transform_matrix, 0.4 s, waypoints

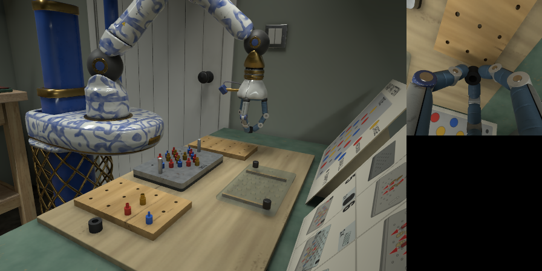R 514 155 98, 0 0 -100, 8 100 0, 16, tips 0 -17 146, 13 7 146, -13 8 146. Base. Camera 764 -625 301, -45 85 -28, 88 48 3
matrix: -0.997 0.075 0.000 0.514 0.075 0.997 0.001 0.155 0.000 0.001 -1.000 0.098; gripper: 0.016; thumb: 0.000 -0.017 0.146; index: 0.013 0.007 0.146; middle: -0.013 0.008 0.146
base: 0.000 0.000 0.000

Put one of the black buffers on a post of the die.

matrix: -0.994 0.107 -0.007 0.452 0.107 0.994 -0.007 0.077 0.006 -0.007 -1.000 0.101; gripper: 0.001; thumb: 0.000 -0.006 0.141; index: 0.000 -0.001 0.139; middle: -0.002 0.000 0.140
base: 0.000 0.000 0.001
